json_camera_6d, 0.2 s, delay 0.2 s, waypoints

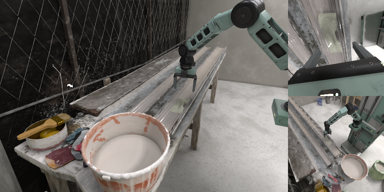R 241 -48 1116, 1 92 39, 89 17 -42, 102. Camera 562, -3 -91 -42
{"arm": {"position": [0.241, -0.048, 1.116], "rotation": [0.457, -0.353, 0.816, 0.890, 0.175, -0.422], "gripper": 0.102}}

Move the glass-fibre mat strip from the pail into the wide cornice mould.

{"arm": {"position": [0.281, -0.098, 1.050], "rotation": [0.457, -0.332, 0.825, 0.890, 0.165, -0.426], "gripper": 0.110}}
